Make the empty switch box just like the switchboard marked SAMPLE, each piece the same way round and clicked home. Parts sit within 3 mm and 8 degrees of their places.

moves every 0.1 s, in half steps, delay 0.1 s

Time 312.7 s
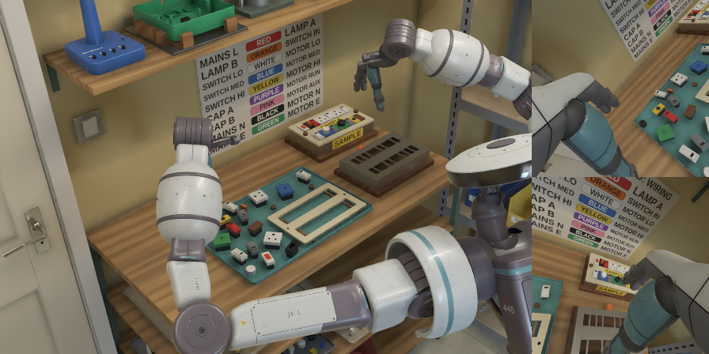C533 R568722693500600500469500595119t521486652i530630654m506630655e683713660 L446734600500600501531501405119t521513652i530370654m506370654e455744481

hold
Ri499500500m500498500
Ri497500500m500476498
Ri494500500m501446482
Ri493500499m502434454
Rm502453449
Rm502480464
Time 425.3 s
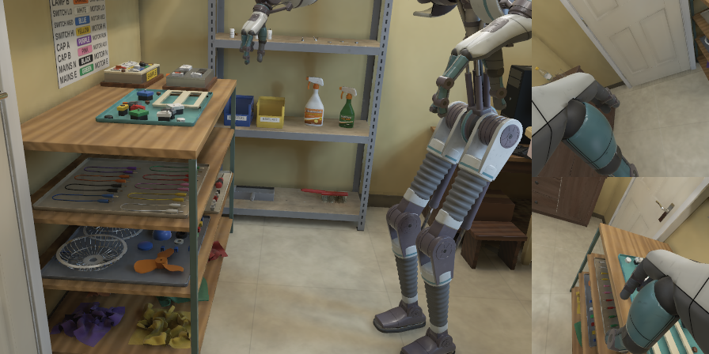C521 R496571727501600500441501419036t521519653i521597654m509555593e597493815 L603554484501600500595499532119t521514652i530370654m506370654e716564514

R500552502e494524498 L500552500e502548500
R500554500500500500500e494526498 L500554500e502550502
R500552500e496526498 L500554500e502550502
R500550500e496526496 L500550500e502548500
R500546500e498526498 L500546500e500546498
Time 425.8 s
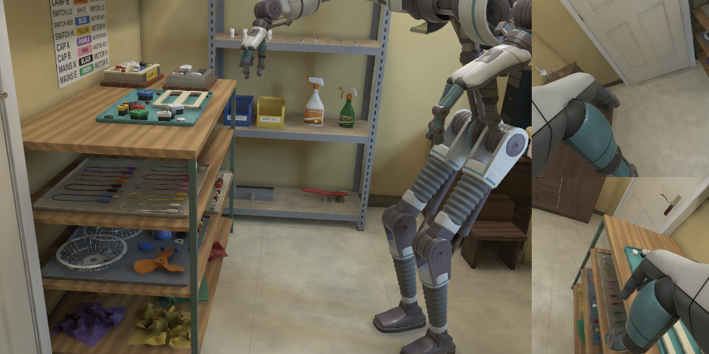C521 R496584727502600500441501419036t521519653i521597654m509555593e596500815 L603566484501600500595499532119t521514652i530370654m506370654e717576514

R500544500e498526498 L500544500e500544498
R500544500e498528498 L500544500e500542498
R498542502e498528498 L500542500e502542500
R500540500e498528498 L500542500e502540500
R500538500e498526498 L500538500e500540500
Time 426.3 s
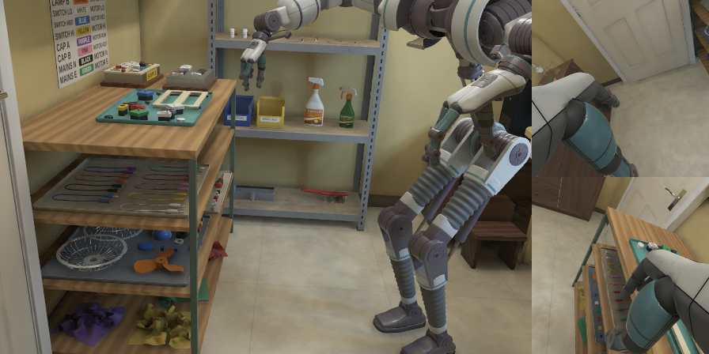C521 R496595727502600500441501419036t521519653i521597654m509555593e595507814 L603577484501600500595499532119t521514652i530370654m506370654e717587514

R500538500500500502500e500526498 L500538500e500538500
R500540500e498526498 L500540500e502538500
R500540500e498528498 L500540500e504538500
R500540500e496528496 L500540500e502538500
R498540500e496528498 L500540500e502540502
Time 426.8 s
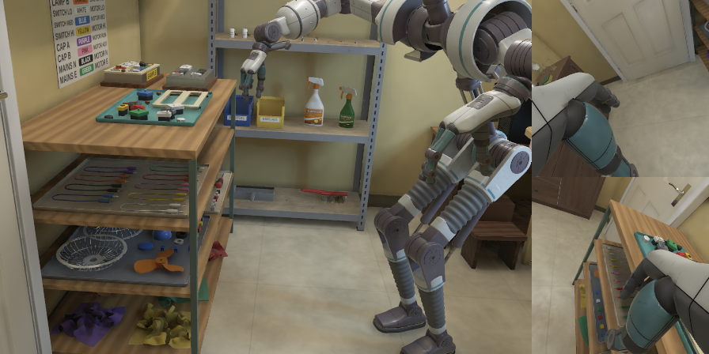C521 R496605727501600500441501419036t521519653i521597654m509555593e595514813 L603587484501600500595499532119t521514652i530370654m506370654e718597514

R498540500e496530498 L500542500e502538502
R500542500e498530498 L500542500e504538502
R500542500e498530498 L500542500e502540502
R500542500e498530498 L500540500500500502500e502540502
R500544498e496532496 L498544500e502542504
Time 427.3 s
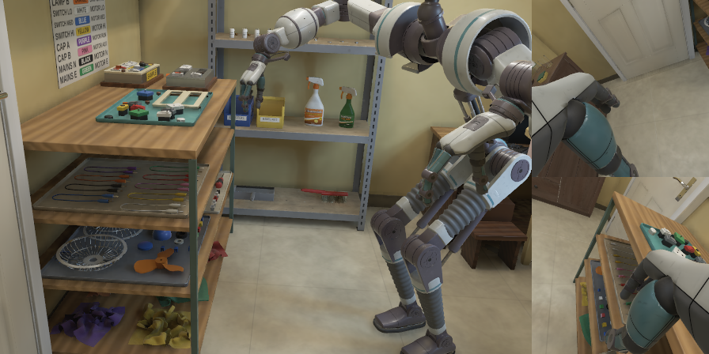C521 R496615727501600500441500419036t521519653i521597654m509555593e594522812 L603598484500600500595500532119t521514652i530370654m506370654e718607515

R500546498e496532496 L500544500e502542502
R500546500e496532496 L500546500e500544502
R500548500e498534496 L500548500e500544502
R500548500e496536496 L498550498e500546502
R500552500e496536496 L500552498e500546504
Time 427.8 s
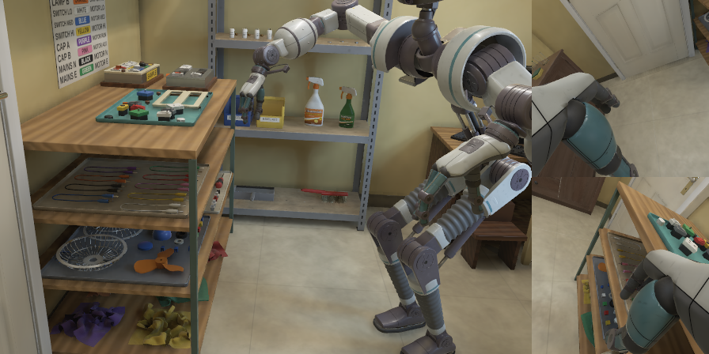C521 R496627726501600500441501419036t521519653i521597654m509555593e593530811 L603610484500600500595500532119t521514652i530370654m506370654e718618515

R498550500e496536496 L500550500e500546504
R498548500e496534496 L500548502e500546504
R500546500e496534496 L500548500e498546504
R500546500e498532496 L500546500e498544502
R500546500e498534496 L500546500e498544502
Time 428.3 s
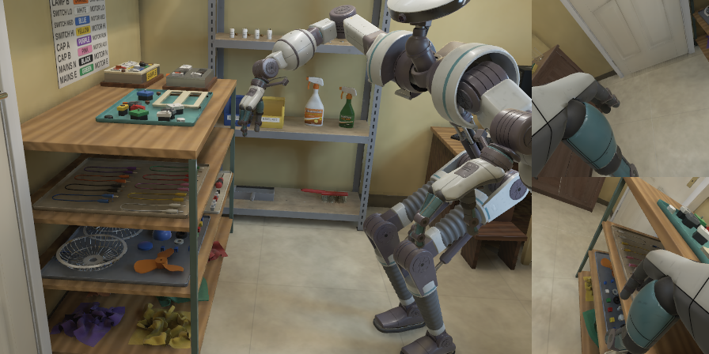C521 R496639726501600500441500419036t521519653i521597654m509555593e591539810 L603622484500600500595500532119t521514652i530370654m506370654e718630516

R500544500e498534496 L500544500e498544502
R500544500e498532496 L500544500e498544502
R500544500e498532494 L500544500e498544500
R500546500e498536494 L500546500e498546502
R500546500e500538496 L500546500e498548502
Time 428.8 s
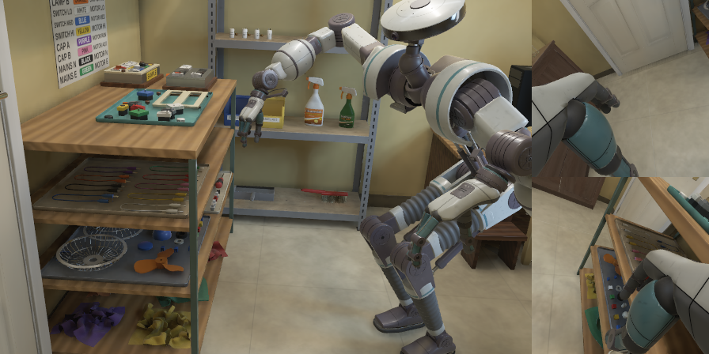C521 R496651726501600500441500419036t521519653i521597654m509555593e591548809 L603634484500600500595500532119t521514652i530370654m506370654e718642517

R500542500e500536496 L500542500e496546500
R500536500e504532494 L500536500e496544498
R500526500498500502500e506528494 L500528500e494538496
R500520500e504522498 L500520500e496528498
R500512500e502516500 L500512500e500514500
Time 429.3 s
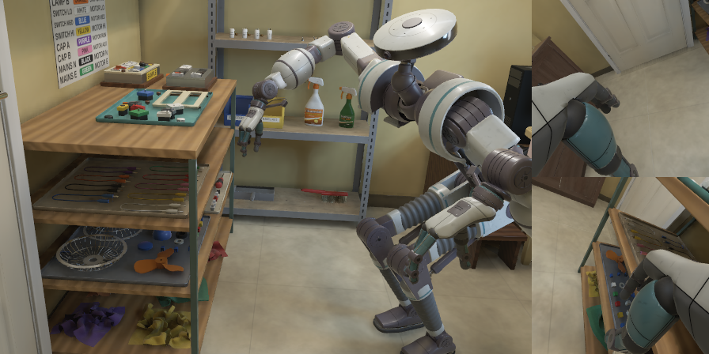C521 R496659726500600499441499419036t521519653i521597654m509555593e592555808 L603642484500600500595500532119t521514652i530370654m506370654e717652516

R500508500e500510500 Le502506500
Re500506500 L500504500500500500500
hold
hold
L500502500
R500508500 L500508500
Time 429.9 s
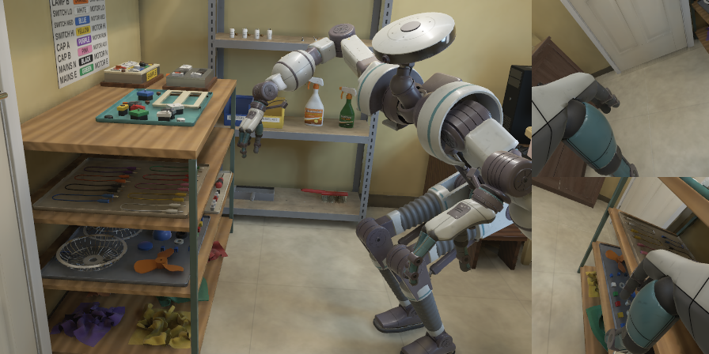C521 R496660726500600499441499419036t521519653i521597654m509555593e592557808 L603643484500600499595501532119t521514652i530370654m506370654e717653516

R500520500e498520500 L498520500e504512502
R500536500e498536498 L498534500e502528500
R500550500500500498500e498548496 L498548500e500542502
R498556500e496548496 L500556500e502550506
R498556500e494548496 L500558498e502550508
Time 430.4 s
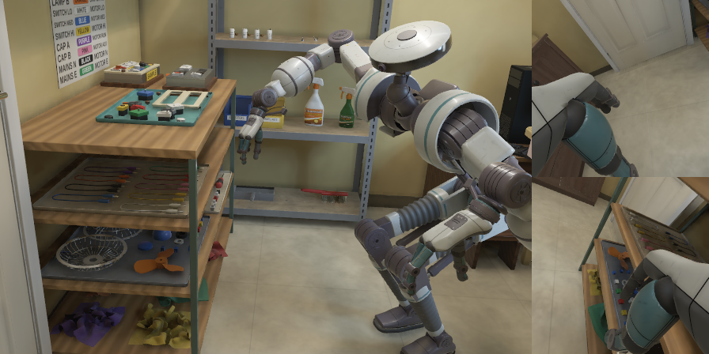C521 R496671726501600499441500419036t521519653i521597654m509555593e591565807 L602654484500600499595500532119t521514652i530370654m506370654e718660517

R500552500e496546496 L500554500e500548506
R500546500e500542496 L500546500e498546504
R500544500e500540496 L500544500e498544504
R500542500e500538496 L500540500e498542502
R500542500e500540498 L500542500e498542504
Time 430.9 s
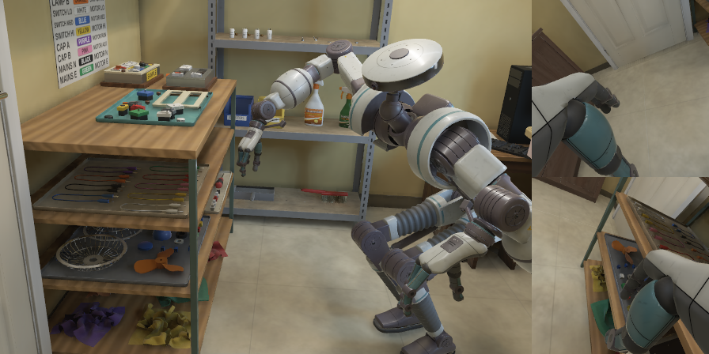C521 R496681726501600499441500419036t521519653i521597654m509555593e591576806 L602664484500600499595501532119t521514652i530370654m506370654e717672519

R500540500e500538498 L502542500e500540506
R500540500e502538498 L502542500e504536508
R502534500500500502500e504534498 L502536500e502532504
R502524500e504526500 L500524500e502522502
Re502512500 L500510500e502508500
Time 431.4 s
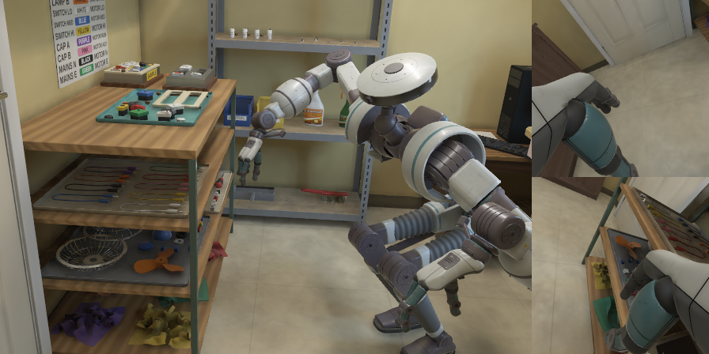C521 R496690726500600499441499419036t521519653i521597654m509555593e592585806 L603674484500600500595500532119t521514652i530370654m506370654e718681520

R500504502 Le504498500
hold
R500502500
hold
R500504502500502500500
R501514512500508504500
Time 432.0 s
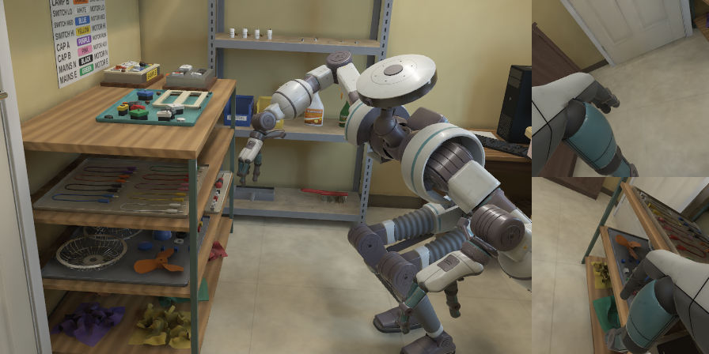C521 R496691727500600499440499420036t521519653i521597654m509555593e592585806 L603674484500600499595500532119t521514652i530370654m506370654e718681520

R504530526498514508500
R508548541493524512500
R509558549493528514500
R507554547495526514500
R508544541495522512500
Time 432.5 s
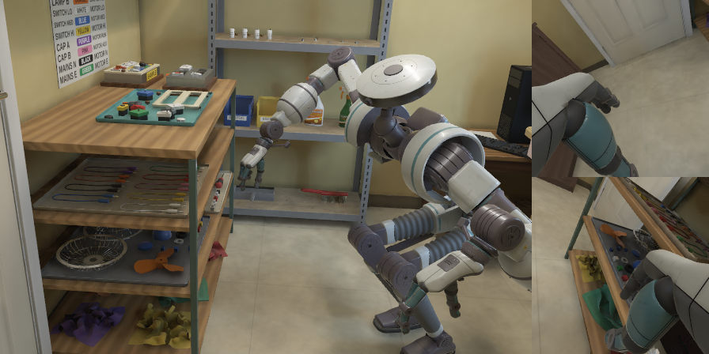C521 R497702736490599496427490432036t521519653i521597654m509555593e594579804 L603674484500600499595501532119t521514652i530370654m506370654e718681520

R508540535495520512500
R508542537495522512500e455462475
R509560551493530516500
R510584573491542521500
R515602587491550525500
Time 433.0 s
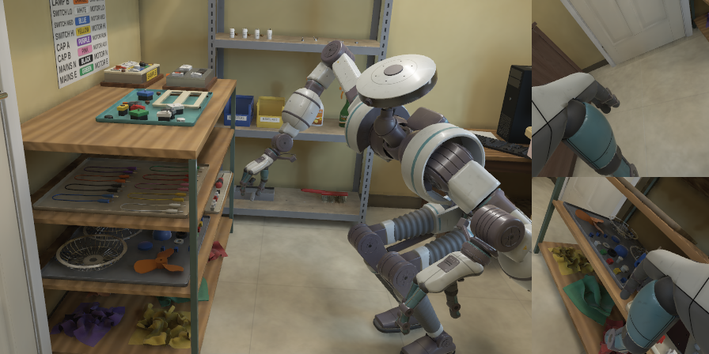C521 R499718750474596494413473457036t521519653i521597654m509555593e585576801 L603674484500600499595500532119t521514652i530370654m506370654e718681520

R517608589490552527500
R517608589490552527500
R515608587490552527500
R515610585490554527500
R515610583490554527500
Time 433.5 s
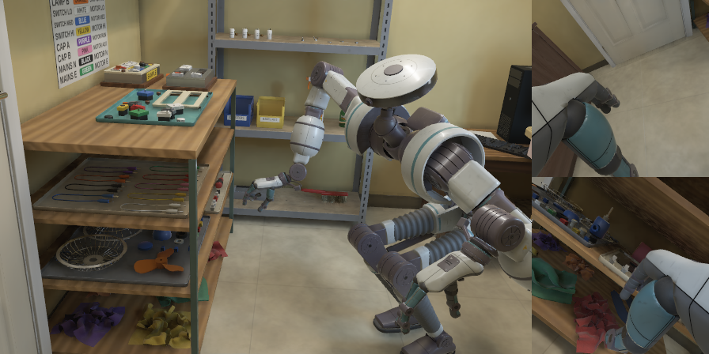C521 R502745773450587501413450502036t521519653i521597654m509555593e576603807 L603674484500600500595501532119t521514652i530370654m506370654e718681520

R513610583491554525500
R511608581491554525500
R511606579491554525500
R512604575491552525500
R508594569493548524500
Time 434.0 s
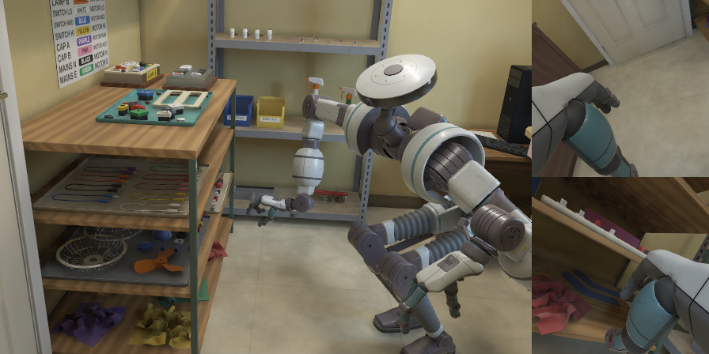C521 R504768792437576516433437539036t521519653i521597654m509555593e570638805 L603674484500600499595501532119t521514652i530370654m506370654e718681520

R506586562493544522500e484616469
R505572552495536518500
R502558540495530514500
R502544530497524510500
R499530520498518508500
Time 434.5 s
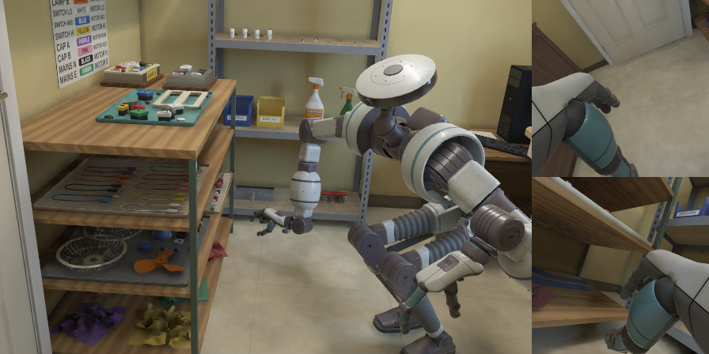C521 R506785807433567532459431559036t521519653i521597654m509555593e568660799 L603674484500600499595500532119t521514652i530370654m506370654e718681520

R499518510
hold
hold
hold
hold
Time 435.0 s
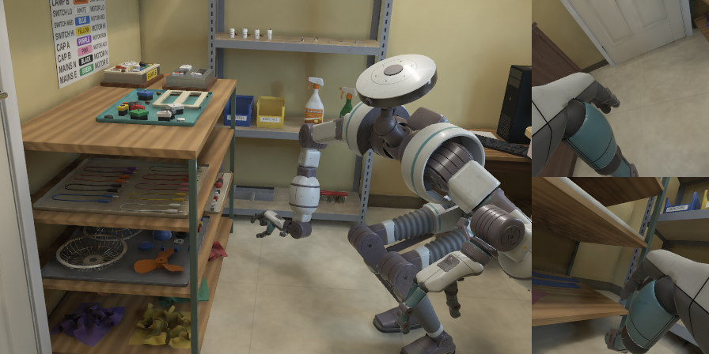C521 R506786807433567533461431561036t521519653i521597654m509555593e568663798 L603674484500600499595500532119t521514652i530370654m506370654e718681520

hold
R498502498
hold
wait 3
Re512500505
Re522502507
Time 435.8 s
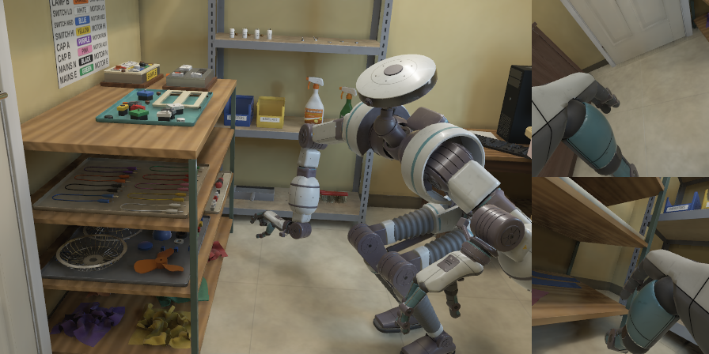C521 R505786807433567533461431561036t521519653i521597654m509555593e568663798 L603674484500600499595500532119t521514652i530370654m506370654e718681520

Re524504507
Re526504507
Re528506508
Re532508508
Re532506508
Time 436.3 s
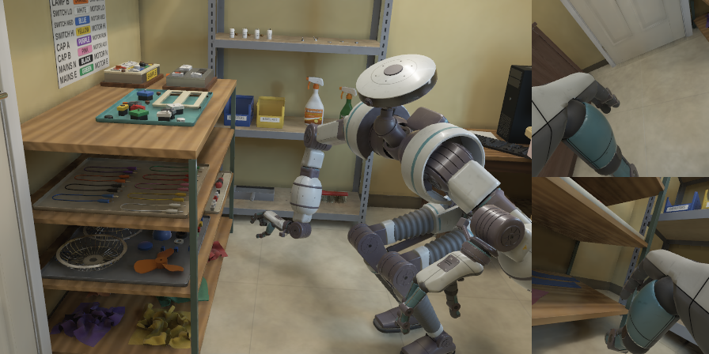C521 R506787807434567533461431561036t521519653i521597654m509555593e575665800 L603674484500600500595500532119t521514652i530370654m506370654e718681520

Re532506508
Re530508506
Re532508506
Re534512504
Re538512504
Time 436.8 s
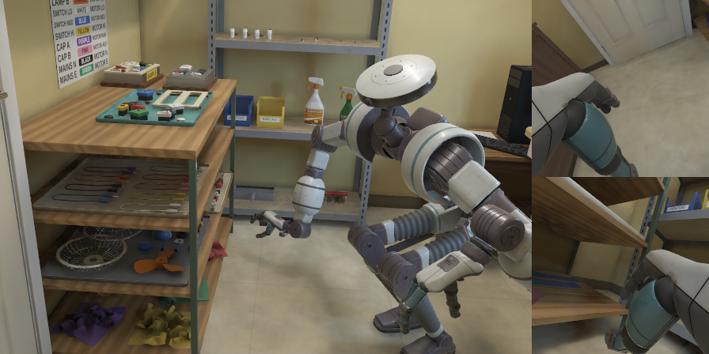C521 R505786807434567533461431561036t521519653i521597654m509555593e583667801 L603674484500600500595500532119t521514652i530370654m506370654e718681520

Re538510504
Re542510504
Re544514503
Re546516501
Re548518499
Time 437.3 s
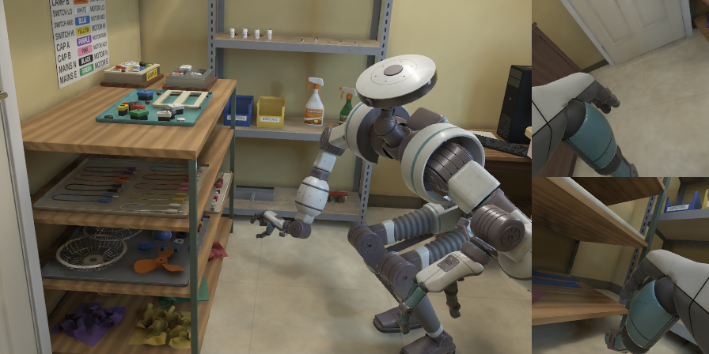C521 R505786807434567533460431561036t521519653i521597654m509555593e594670802 L603674484500600500595500532119t521514652i530370654m506370654e718681520

Re550520497
R502500502e554522495
Re556524493
Re559528489
Re561530486
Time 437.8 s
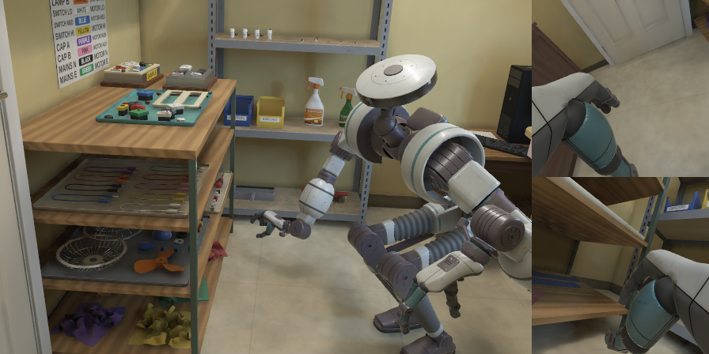C521 R505786807434567533460431561036t521519653i521597654m509555593e607675801 L603674484500600500595500532119t521514652i530370654m506370654e718681520

Re563534482
Re563538478
Re564536476
Re564540470
Re562542466
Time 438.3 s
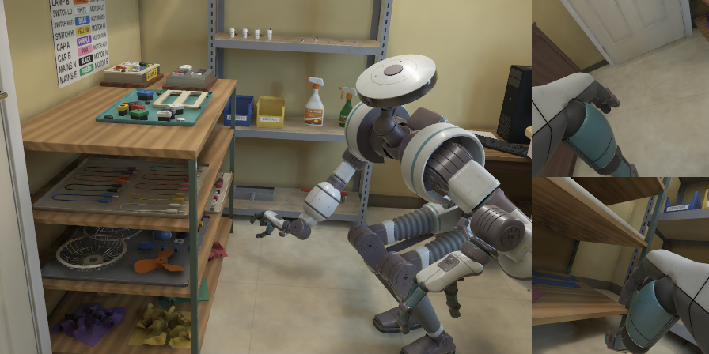C521 R505786807434567533460431561036t521519653i521597654m509555593e623684795 L603674484500600500595500532119t521514652i530370654m506370654e718681520

Re560544461
R500498500500500502500e559544457
Re557546453
R498500498e553548449
Re547550445
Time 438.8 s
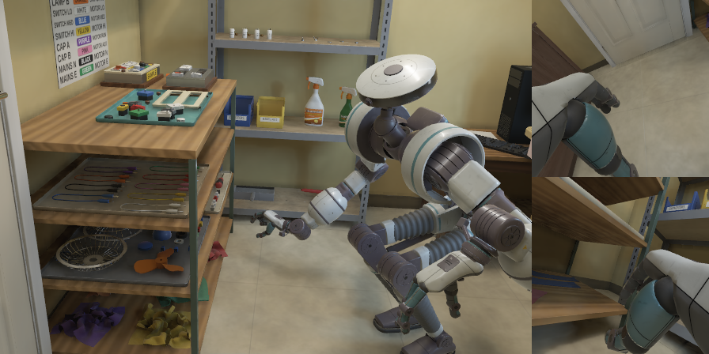C521 R506786807434567533461431561036t521519653i521597654m509555593e638695784 L603674484500600499595500532119t521514652i530370654m506370654e718681520

Re546548441
Re542548438
R502500500e540548434
Re534548432
Re528548430
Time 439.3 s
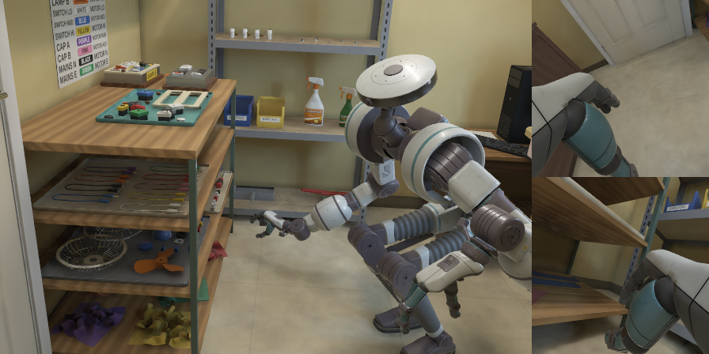C521 R506786807434567533460431561036t521519653i521597654m509555593e648708768 L603674484500600499595500532119t521514652i530370654m506370654e718681520

Re522546429
Re513534447
hold
hold
hold
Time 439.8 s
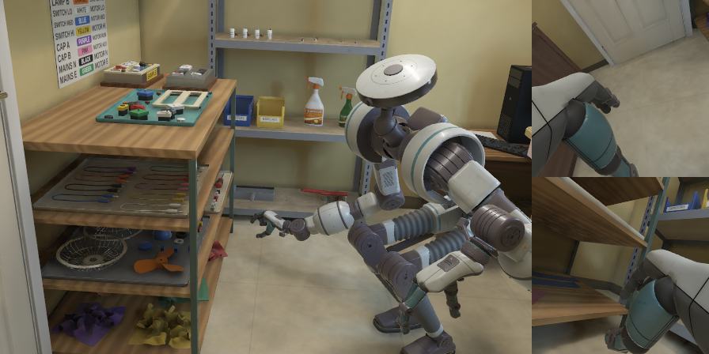C521 R506786807434567533461431561036t521519653i521597654m509555593e651714758 L603674484500600499595500532119t521514652i530370654m506370654e718681520

R498498500
R494494502500500504500
R486488505498500508500e492510492
R477482509497500512500e487516485
R471476510497500516500e481520483
R467472512497500518500e477522481
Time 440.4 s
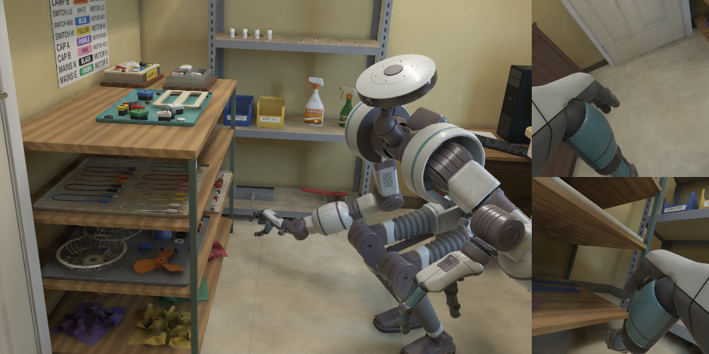C521 R502783809429563532465429562036t521519653i521597654m509555593e648717756 L603674484500600499595500532119t521514652i530370654m506370654e718681520

R463468514497498522500e473524476
R459466514495498524500e469526474
R457466516493498526500e464530472
R455466513493496526500e460532468
R457468514491496525500e456532465
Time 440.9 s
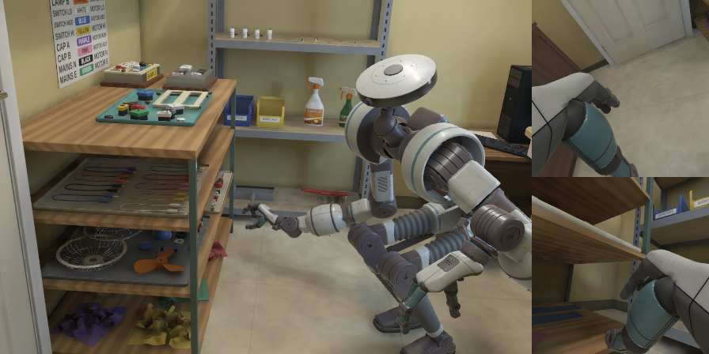C521 R491774812418549528478427565036t521519653i521597654m509555593e640724749 L603674484500600499595500532119t521514652i530370654m506370654e718681520

R457472512489496523500e452530463
R459478512487496523500e448530461
R461486510485494521500e446530457
R463492508483494519500e444530457
R464500506481496517500e443528455
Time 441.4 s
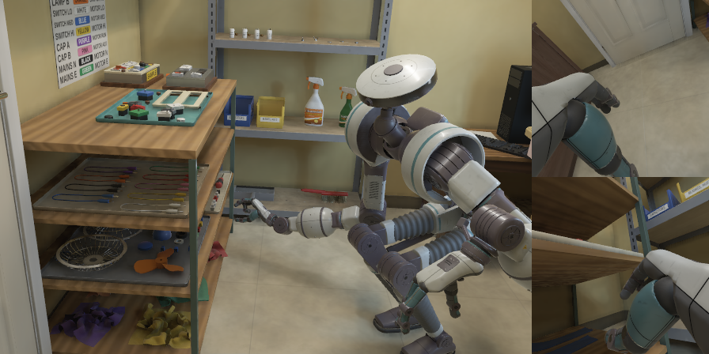C521 R481768815408535519489431572036t521519653i521597654m509555593e627731739 L603674484500600499595500532119t521514652i530370654m506370654e718681520

R466506502479496515500e441526454
R466512502477496515500e441522454
R470518500477498513500e443520455
R472524496475498509500e445518455
R472524494476500507500e448514457
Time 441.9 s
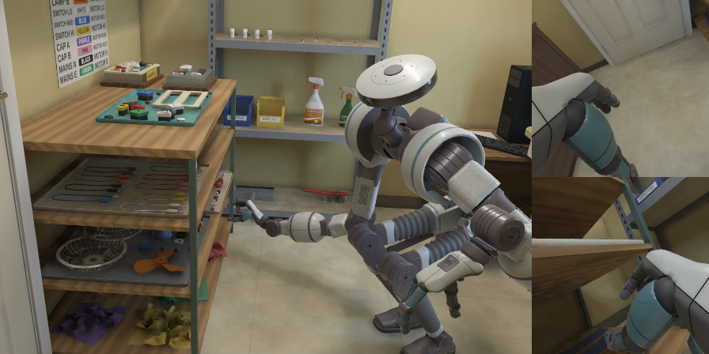C521 R472771815404525510494445583036t521519653i521597654m509555593e613737729 L603674484500600499595500532119t521514652i530370654m506370654e718681520

R474526494476500507500e450510459
R477530491478500505500e452508461
R479528491480500505500e458506465
R482526491482502503500e464506470
R484524491482502501500e469504474
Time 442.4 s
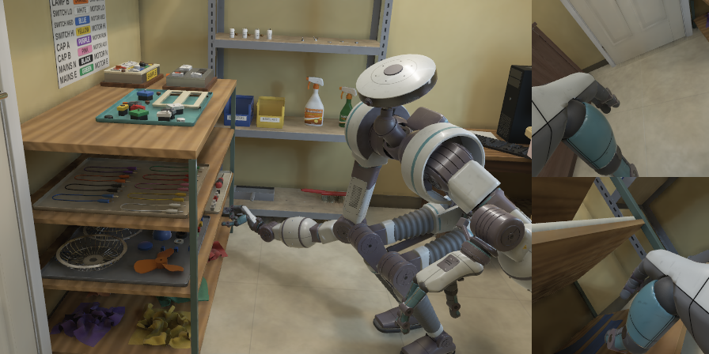C521 R466777813402521504496462593036t521519653i521597654m509555593e601739721 L603674484500600499595500532119t521514652i530370654m506370654e718681520

R486518491486500501500e475502479
R490514493490500501500e481502485
R494510496494502502500e487502489
R498506498496502500500e494500494
Re498500496
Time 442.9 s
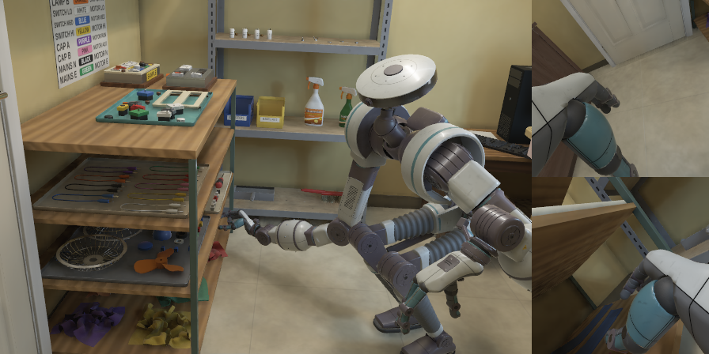C521 R463781811402521503497472596036t521519653i521597654m509555593e597739717 L603674484500600499595500532119t521514652i530370654m506370654e718681520

R500500500
hold
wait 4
R502498502
hold
hold
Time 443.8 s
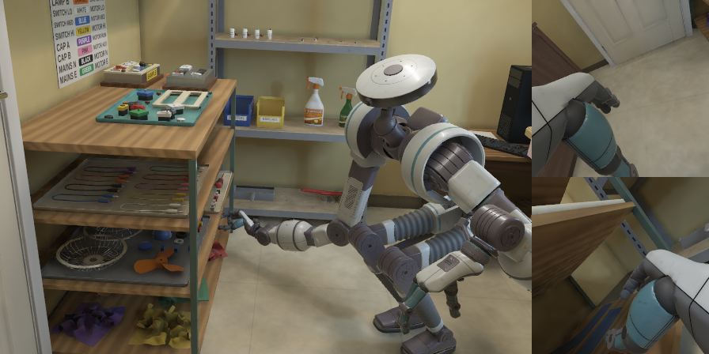C521 R463781811402521503497472596036t521519653i521597654m509555593e597739717 L603674484500600499595500532119t521514652i530370654m506370654e718681520

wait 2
B501498500
B503495500
B505491500
B508487500
B510483500
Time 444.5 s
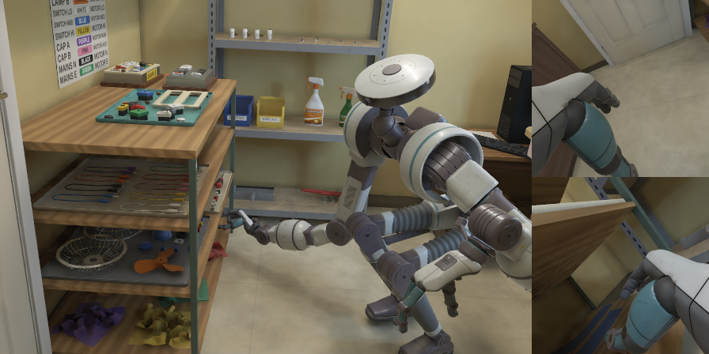C521 R461781813402521503497472596036t521519653i521597654m509555593e594739719 L601674486500600500595500532119t521514652i530370654m506370654e715681523

B512479500
B514475500
B516472500
B518470500
B519467500
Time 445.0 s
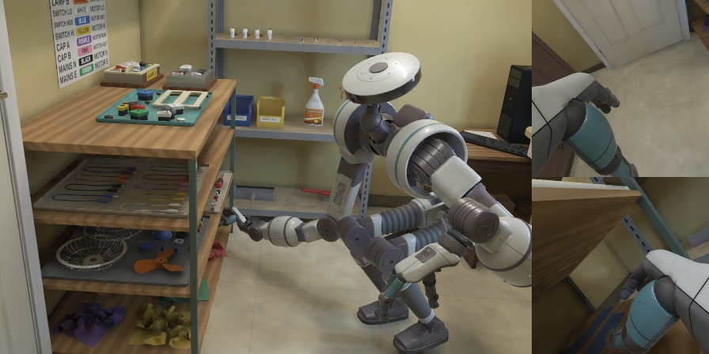C521 R451781822402521503497472596036t521519653i521597654m509555593e583739729 L590674495500600499595500532119t521514652i530370654m506370654e704681532

B520465500
B521462500
B523461500
B524460500
B524459500
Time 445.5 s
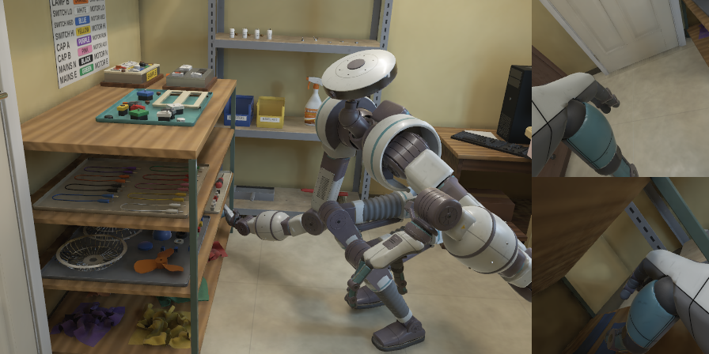C521 R435781837402521503497472596036t521519653i521597654m509555593e567739744 L574674509500600499595500532119t521514652i530370654m506370654e688681547

B523459500
B523459500
B523459500
B523460500
B523462500
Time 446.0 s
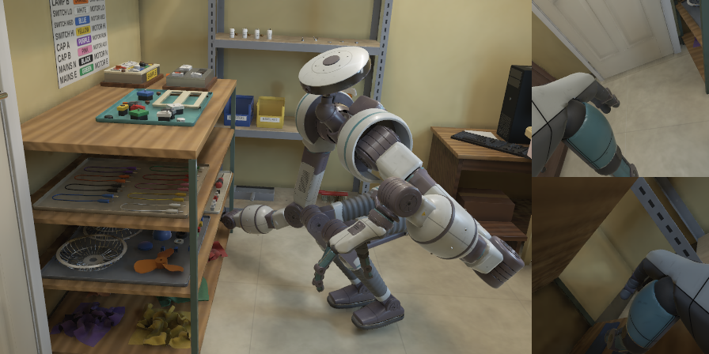C521 R417781853402521503497472596036t521519653i521597654m509555593e549739760 L556674526500600499595500532119t521514652i530370654m506370654e670681563

B522464500
B520465500
B518467500
R500500500 B517470500
B515474500
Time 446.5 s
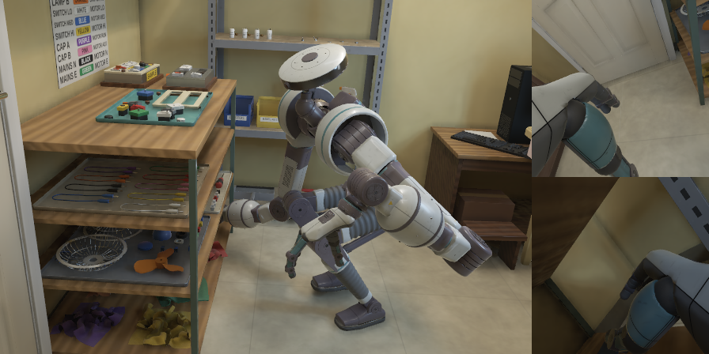C521 R400781868402521503497472596036t521519653i521597654m509555593e534739773 L539674541500600499595500532119t521514652i530370654m506370654e655681576

B513477500
B511481500
B509484500
B507488500
B505492500
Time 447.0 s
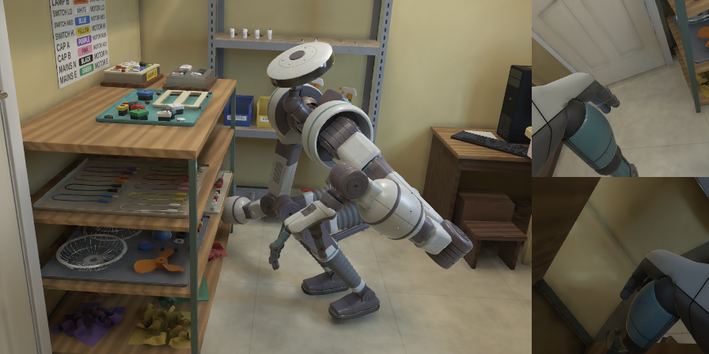C521 R392781874402521503497472596036t521519653i521597654m509555593e526739781 L532674547500600499595500532119t521514652i530370654m506370654e647681584

hold
hold
hold
hold
hold
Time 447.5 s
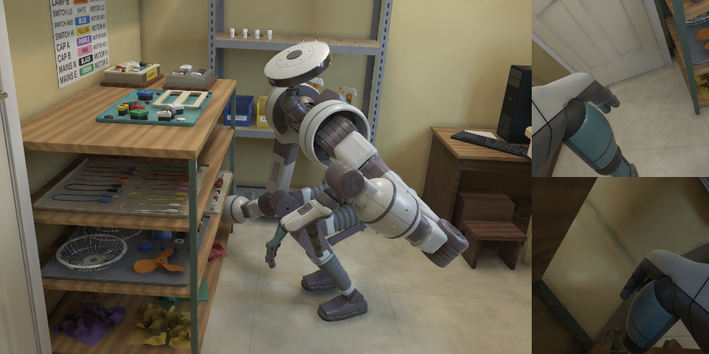C521 R391781875402521503497472596036t521519653i521597654m509555593e525739781 L531674548500600499595500532119t521514652i530370654m506370654e646681584

B501499500
B503494500
B507487500
B511479500
B514472500
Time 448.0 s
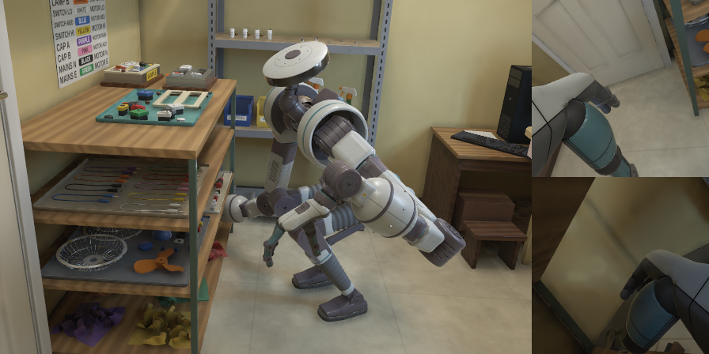C521 R386781880402521503497472596036t521519653i521597654m509555593e521739785 L526674553500600500595501532119t521514652i530370654m506370654e642681588

B516468500
B518466500
B518466500
B517468500
B514472500
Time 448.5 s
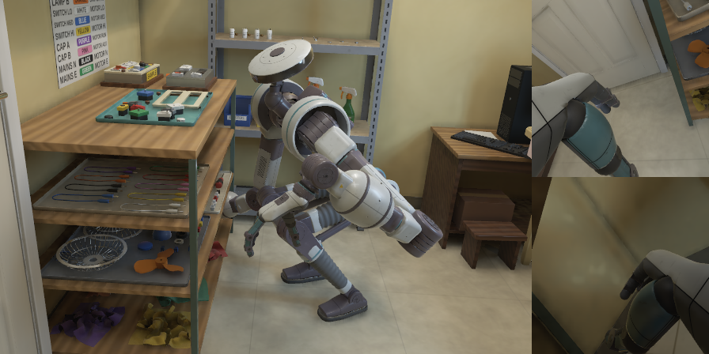C521 R374781892402521503497472596036t521519653i521597654m509555593e508739798 L513674565500600499595500532119t521514652i530370654m506370654e629681601

B511478500
B507485500
hold
hold
hold
